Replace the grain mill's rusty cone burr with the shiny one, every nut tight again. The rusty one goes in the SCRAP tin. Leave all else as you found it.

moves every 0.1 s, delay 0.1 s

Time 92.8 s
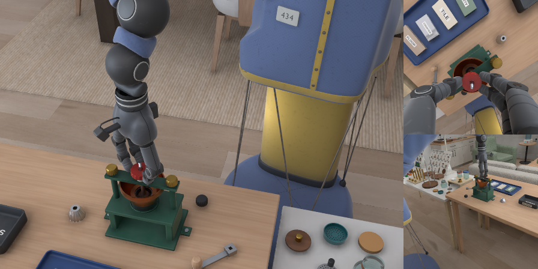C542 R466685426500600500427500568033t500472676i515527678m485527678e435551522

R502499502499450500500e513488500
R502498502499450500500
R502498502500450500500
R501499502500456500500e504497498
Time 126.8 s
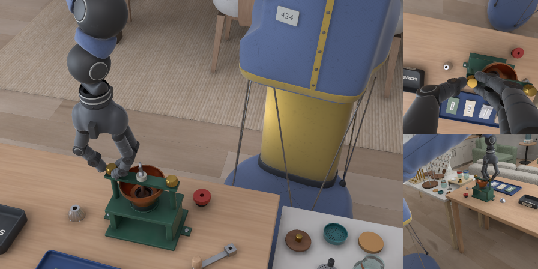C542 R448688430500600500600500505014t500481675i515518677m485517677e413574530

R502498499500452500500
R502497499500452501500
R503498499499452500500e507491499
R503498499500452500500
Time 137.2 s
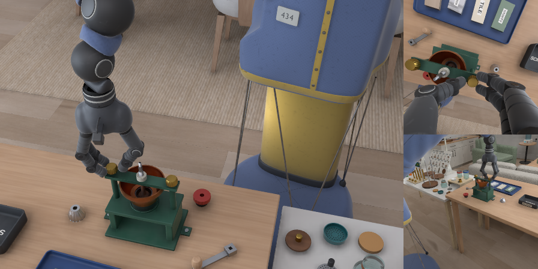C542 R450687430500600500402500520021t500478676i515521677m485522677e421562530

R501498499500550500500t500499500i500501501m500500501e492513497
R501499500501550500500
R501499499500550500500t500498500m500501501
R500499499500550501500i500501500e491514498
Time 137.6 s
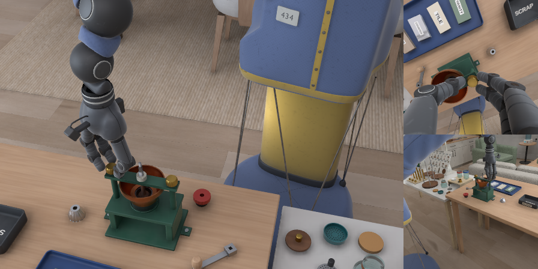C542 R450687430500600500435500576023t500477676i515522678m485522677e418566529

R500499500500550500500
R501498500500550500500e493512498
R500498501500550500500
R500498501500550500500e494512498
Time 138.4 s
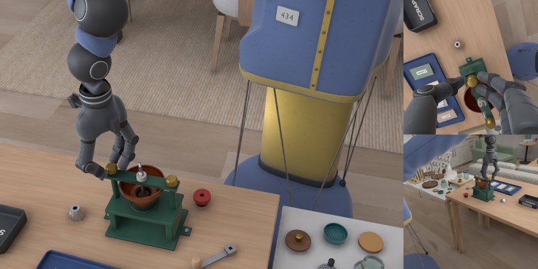C542 R449687430500600500571500571025t500476676i515523678m485522678e412576530

R501498502500547501500
R501499502500547500500e495511500
R501499501500548500500
R501498502500548500500
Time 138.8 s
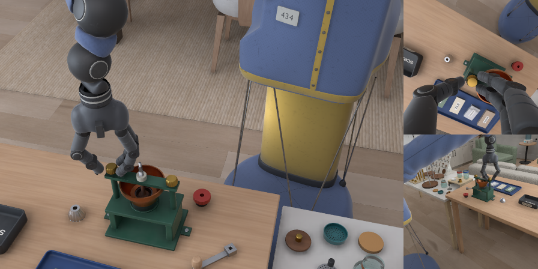C542 R448687430500600500600500498025t500476676i515523678m485522678e409580530

R502498502500548500500e495510499
R502499502500548500500
R502498502500548500500e496508499
R502499502500547500500
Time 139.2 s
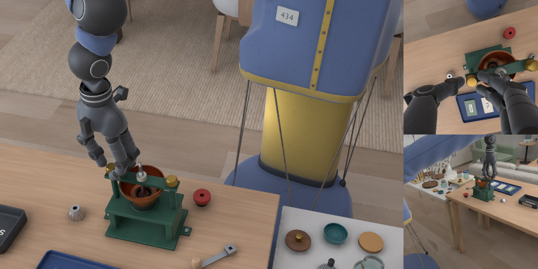C542 R449687431500600500574500432025t500476676i515523678m485522678e407584530

R503499501500545500500e497507499
R503499501500544500500e500501499
R502498501500544500500
R503498501500544500500e499503499
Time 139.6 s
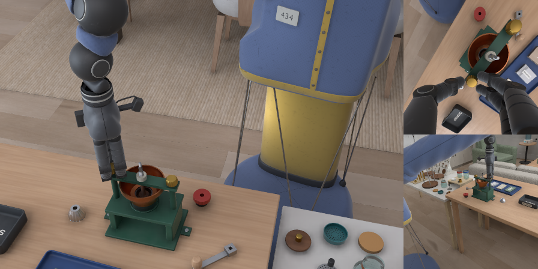C542 R449687431500600500515500401025t500476676i515523678m485522678e407585529

R502500501500540500500t500504500i500495500m500496500e504493500
R502499500500534500500e504491501
R502498500500523500500
R502498500500510500500t500504500i500496500m500496500
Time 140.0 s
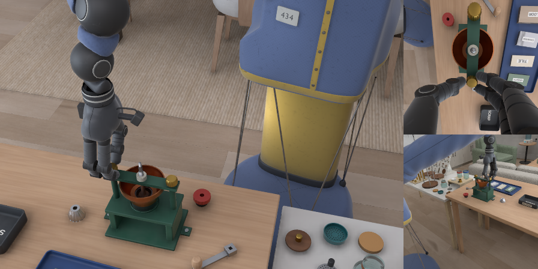C542 R450687431500600500466500406018t500479676i515519678m485520678e408582529

R501499501500496500500t500502499i500498499m500498499
R501499501500483500500t500506498i500496498m500495498
R501499501500471500500t500510496i500493497m500493497e501497501
R500498501500460500500i500492497
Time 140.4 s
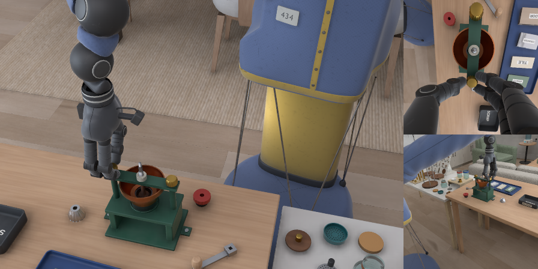C542 R449687431500600500487500401016t500480676i515518678m485518677e409581530

R500498500500454500500i500492498m500493498e503494501
R500498500500452500500t500510497m500492498
R500498500500452500500e504492500
R500498499500452500500i500492497
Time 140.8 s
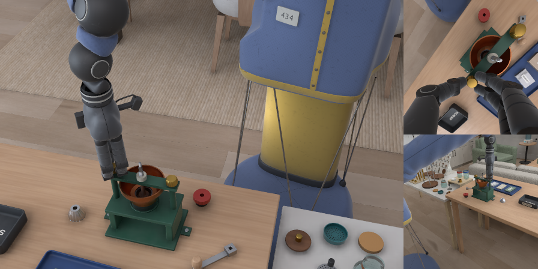C542 R449687431500600500555500416015t500481676i515518678m485518677e410578530

R500498499499452500500e504493500
R500499499499452500500
R501498499500452500500e505492499
R501498499500452500500
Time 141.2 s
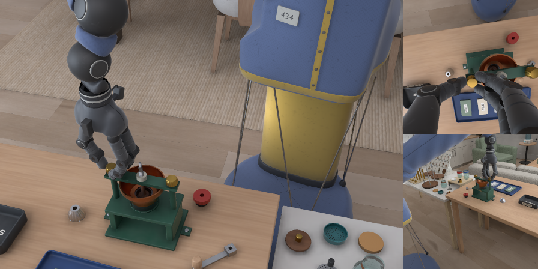C542 R448687431500600500596500474015t500481676i515518678m485518678e412574530

R501498498500452500500e506491498
R501498499499453501500
R502498499499453501500e507491498
R502499499500452500500
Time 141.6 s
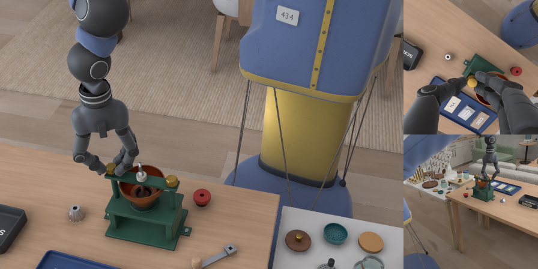C542 R449687430500600500594500535015t500481676i515518678m485518678e415571530

R502498499500451500500e508491497
R503498499500450500500
R503499499500450500500e508490498
R503498500499450500500
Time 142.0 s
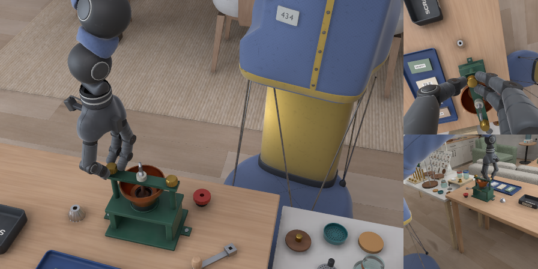C542 R449687430500600500537500593014t500481676i515518678m485518678e419564529

R503498500499450500500e509489499
R503499501500450500500
R503498501500450500500
R503498501500450500500e510489499
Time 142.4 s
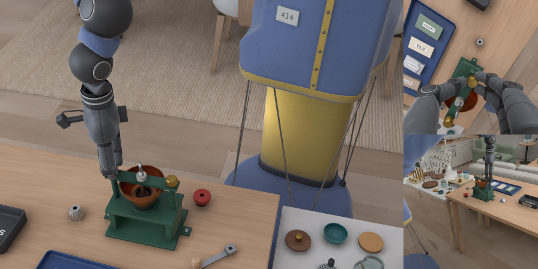C542 R450687430500600500464500593015t500481676i515518678m485518678e423559529

R503498501500449500500
R503498502499449500500e511487499
R502498502499450500500
R502497502500451500500
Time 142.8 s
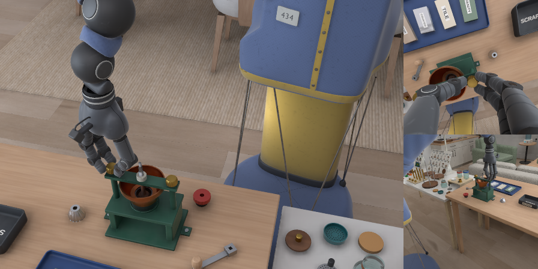C542 R450687430500600500414500550015t500481676i515518678m485518678e428554529

R501498502500452500500
R501498502500456500500e505496500
R501497502500464500500e493508501
R501497501500475500500e485515501
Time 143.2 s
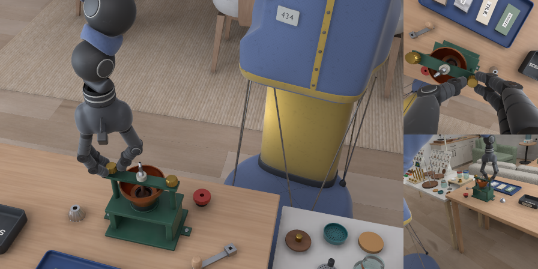C542 R450687430500600500401500485015t500481676i515518678m485518678e432550529

R501498501500489500500e486515500
hold
R502498500500500500500
hold
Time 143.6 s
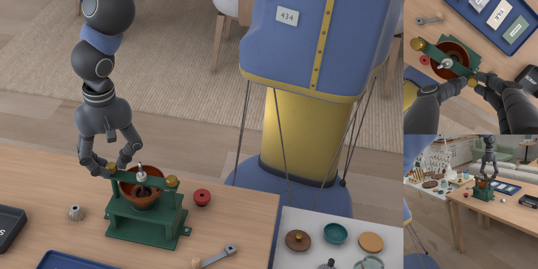C542 R450687431500600500405500469015t500481676i515518678m485518678e427554530

hold
hold
R501487500e492507503
R501477501e488509506
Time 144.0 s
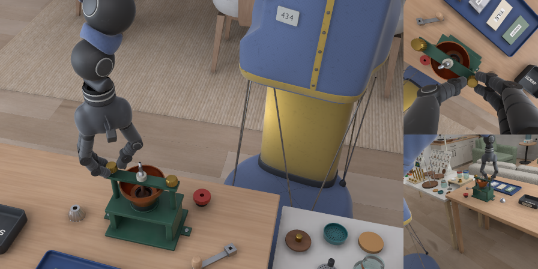C542 R450686431500600500405500469015t500481676i515518678m485518678e427554530

R500476503500502500500e487511507
R499482504500505500500e487513506
R497490506500517500500e487513505
R496498508501530500500e485516504
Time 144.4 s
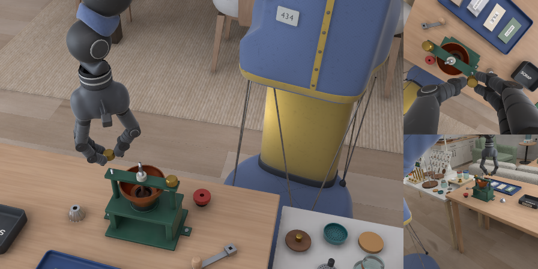C542 R449677432500600499403500476015t500481676i515518678m485518678e422558534

R495504511501540500500e481522505
R493508513500546500500e480523508
R492510514500548501500e482520509
R493509515500548501500e484519509
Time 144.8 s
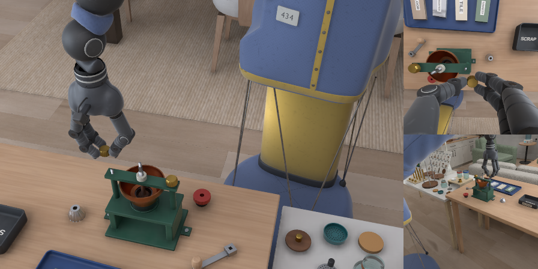C542 R446680436500600500407500536015t500481676i515518678m485518678e415565538

R493510515501548500500e485519510
R492510514500547500500e485518511
R491510514500548500500e486517511
R492510515500548500500e486517512
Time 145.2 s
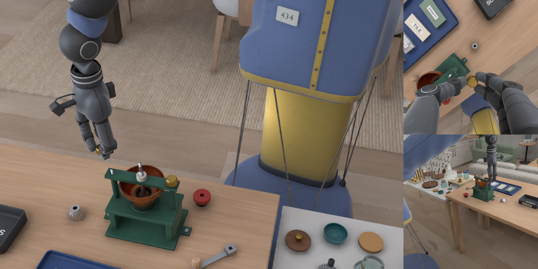C542 R442685442500600500454500589015t500481676i515518678m485518678e408573542

R493510515501548500500e487518511
R492510514501548500500e487518511
R493510514500548501500e488517511
R494510512500545501500e489516510
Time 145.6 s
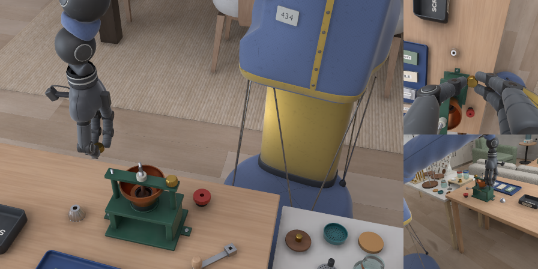C542 R438690449500600500525500597015t500481676i515518678m485518678e403579548

R496510510500540500500e491515508
R497512507500527500500e493513505
R498515506500514500500e495511502
R499524504
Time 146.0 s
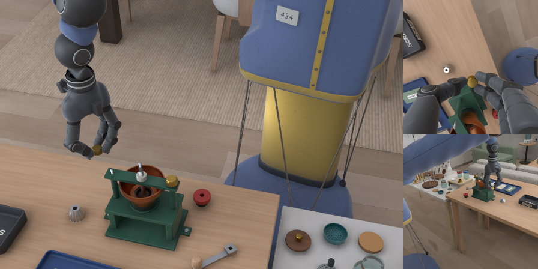C542 R436696452500600500568500573015t500481676i515518678m485518678e399585551

R500534502500501500500
R500539501
R501539501
R502537501
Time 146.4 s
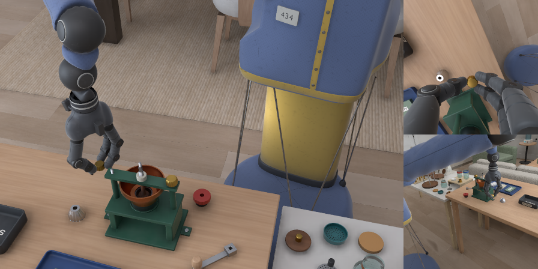C542 R435711453500600500570500572015t500481676i515518678m485518678e397592549

R502534501
R501525501
R501515501
R501509500
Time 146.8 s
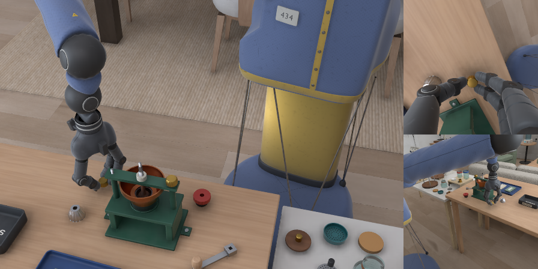C542 R435726453500600500570500572015t500481676i515518678m485518678e394601546

R501507500t500509496i500493498m500491497
hold
R501500501
hold
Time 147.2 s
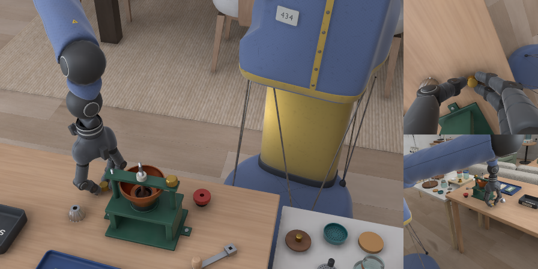C542 R435728453500600500570500572015t500481676i515518678m485518678e394602545

hold
hold
R501499500
R501501500
R501502500
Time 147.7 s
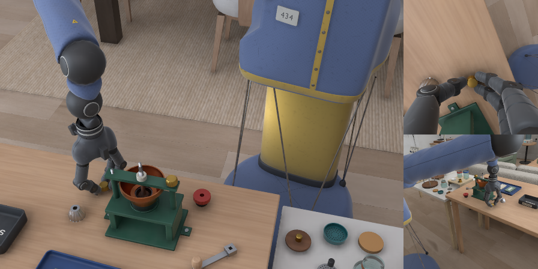C542 R435728453500600500570500572015t500481676i515518678m485518678e394603545

R501498501
hold
hold
hold
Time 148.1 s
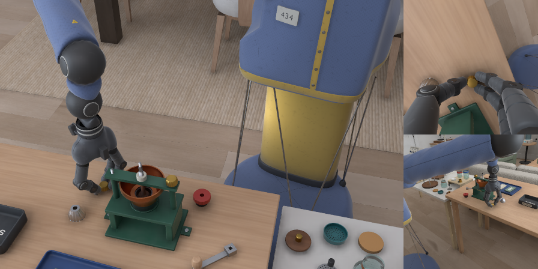C542 R435728453500600500570500572015t500481676i515518678m485518678e394603545

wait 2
Rt500507497i500495498m500494497
Rt500502499i500498499m500498499
Rt500499500i500501500m500501500
Rt500498500i500502500m500502500
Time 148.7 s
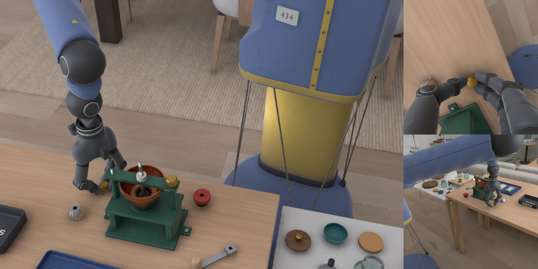C542 R435728453500600500570500572016t500480676i515518678m485519678e394603545

Rt500497500i500504500m500503500
Rm500503500
hold
R502497500t500499500i500502500m500502500
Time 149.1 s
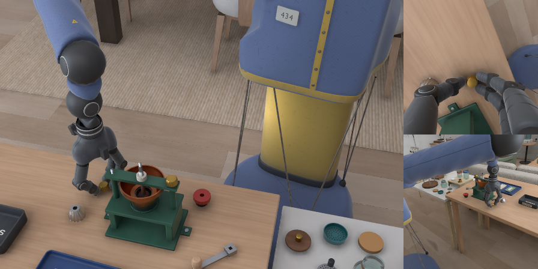C542 R435728453500600500570500572023t500477676i515522678m485522678e394603545

R502489500
R501478500t500499500
R501467501
R501459501e503483509
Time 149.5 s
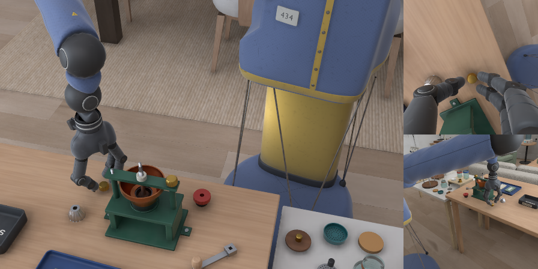C542 R435720453500600500570500572025t500476676i515523678m485523678e394599548

R501456500e505480508
R502455499e505481507
R502456499e505482506
R502459499e508476505
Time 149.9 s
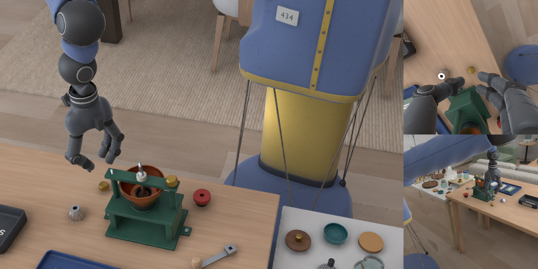C542 R435703453500600499570500572025t500476676i515523678m485523678e396593551

R505469498501504500500e511473501
R508478497501510500500e510480497
R514481492500522500500e507490492
R519479489500534500500e507493487
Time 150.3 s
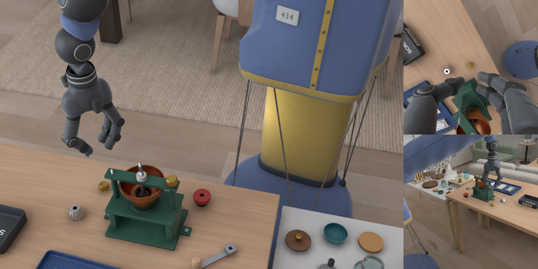C542 R438690451500600500581500559025t500476676i515523678m485523678e401581551

R523478486500541500500e509493482
R526478485501543500500e510493480
R527478484501544500500e510494479
R527478484500545500500e510494480
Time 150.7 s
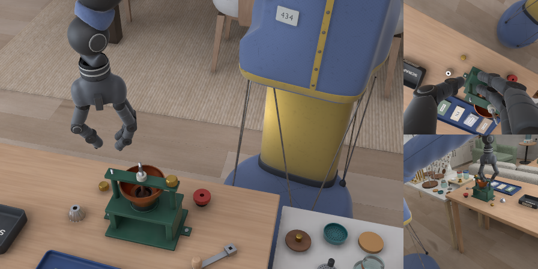C542 R447682446500600500600500508025t500476676i515523678m485523678e404578545

R526479485500544500500e510495480
R527482485500542500500e513491480
R526485484500541500500e518482482
R527488483500542500500e518485481
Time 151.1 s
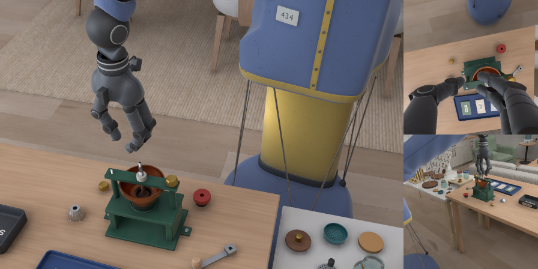C542 R458675439500600500584500446025t500476676i515523678m485523678e410574536

R529491483500542500500e513496478
R530495482500542500500e510504475
R530497481500543500500e511505473
R531500482500543500500e514500475
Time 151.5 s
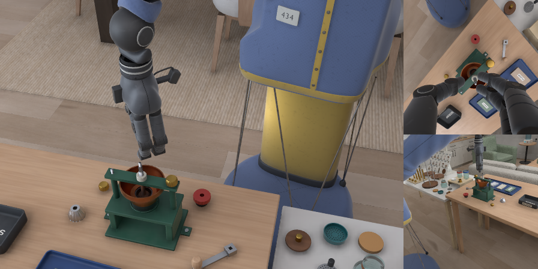C542 R472672429500600500528500404025t500476676i515523678m485523678e419570523

R530504484499541500500e523484481
R525506486499536500500e523482486
R516509491499525500500e511497488
R508515495499515499500e499510490
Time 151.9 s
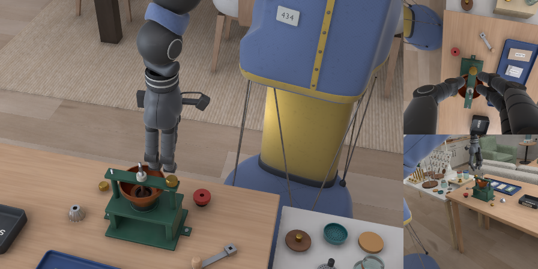C542 R482675423499600500476500403025t500476676i515523678m485523678e428564515

R503524499e494516491
R501527500
R502523501500500500500
R502515501t500504500i500495500m500496500
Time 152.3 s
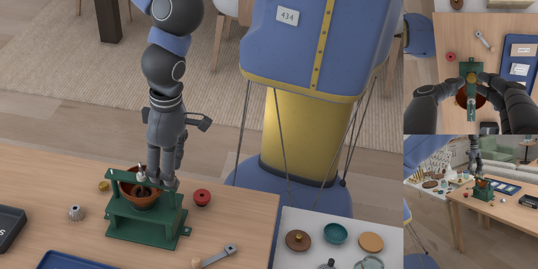C542 R482686423500600500471500404025t500476676i515523678m485523678e426570512

R502507501
R501501501m500496500
Rt500504500i500496500m500496500
Rt500502499i500498499m500498499
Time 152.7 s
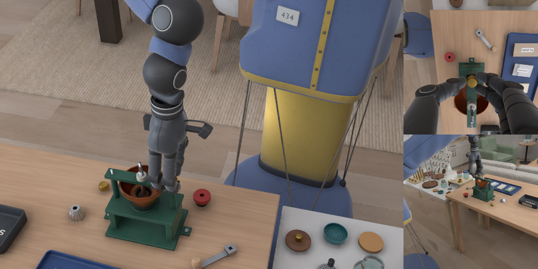C542 R483688423500600500471500404017t500480676i515519678m485520678e425572511

Rt500505498i500495498m500495498
Rt500509496i500492497m500492497
hold
Rt500510497
Ri500492498
Rm500492498
Ri500492497
hold
R501498500500496500500
R501498500500486500500
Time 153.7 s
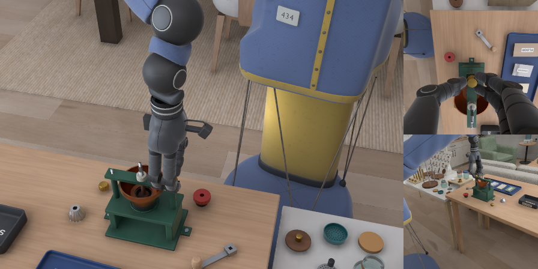C542 R483688423500600500471500404015t500481676i515518678m485519678e425572511

R500498501500474500500e503495501
R500498501499463500500
R500498500499456500500e506490502
R499499500500452500500
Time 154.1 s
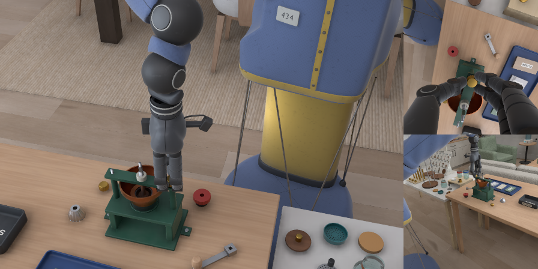C542 R482688423500600500506500400015t500481676i515517677m485518678e426569512

R500498500500452501500e508490500
R500499499500452500500
R500498499500452500500e508490501
R500498499499452500500
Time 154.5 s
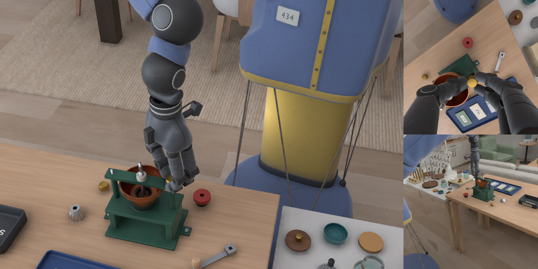C542 R482688423500600500576500435015t500481676i515517677m485518678e431563513

R501498499499452500500e509489500
R501499498500451500500
R501499498500451500500e511488499
R501498498500451500500
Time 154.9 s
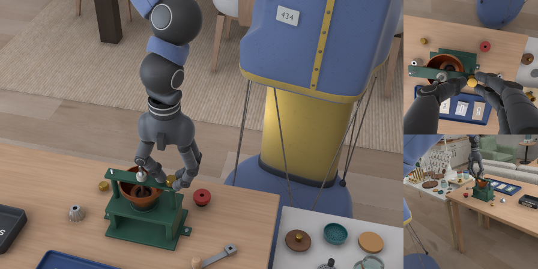C542 R482688422500600500600500503015t500481676i515518677m485518678e436558513

R502498499499450500500e512489499
R502499499499450500500
R502499499500450500500e513488499
R503499499500450500500
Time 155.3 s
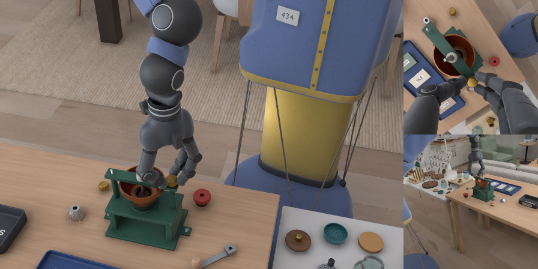C542 R482688422500600500572500570015t500481676i515518677m485518678e441552513

R503499499499449500500e514488499
R503498500499450500500
R503499500500450500500
R503499501500450500500e516489498
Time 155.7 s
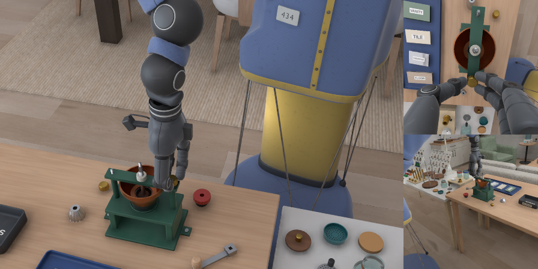C542 R482688421500600500504500600015t500481676i515518677m485519678e448546513

R503499501500450500500
R503499501499450500500e517488499
R503499502499449500500
R502499502500451500500
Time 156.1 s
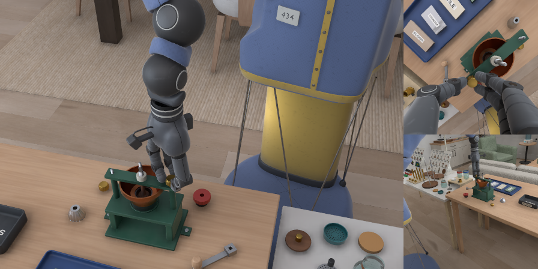C542 R483688421500600500442500581014t500481676i515518677m485519678e454541513

R502499502500452500500e507497499
R502499502500452500500e500501500
R501499502500452500500e497503500
R501499502500455500500e494504499
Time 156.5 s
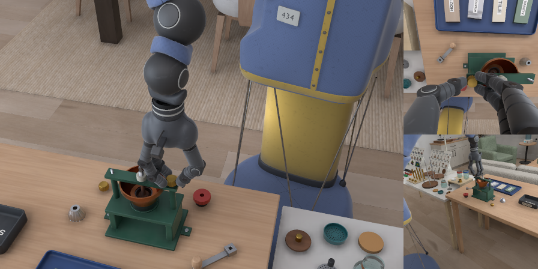C542 R483688422500600500402500521014t500481676i515518677m485519678e458538514

R501499502500463500500e487509499
R501499502500472500500t500509496i500493498m500492496e482512499
R501499501500486500500
R501499501500496500500
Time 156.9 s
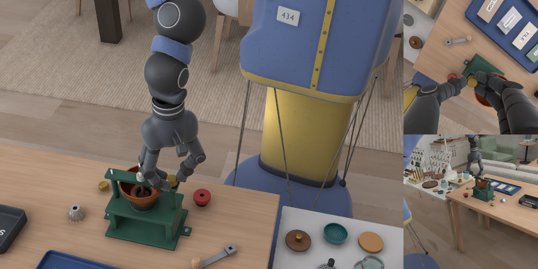C542 R483688422500600500407500463014t500481676i515518677m485518678e453541514

hold
hold
Rt500506498i500496499m500495499e494507498
Rt500501500i500499500m500499500e489510498
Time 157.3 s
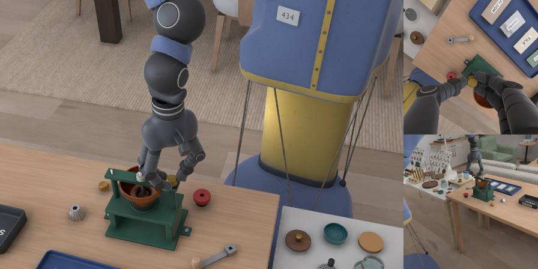C542 R483688422500600500407500462015t500481676i515518677m485518677e453541514

R501498501500501500500t500499500i500501500m500501500e488510498
R501498501500503500500t500497500i500502500m500502500e488511498
R502497500500511500500i500503500m500503500e483515498
R502497500500522500500
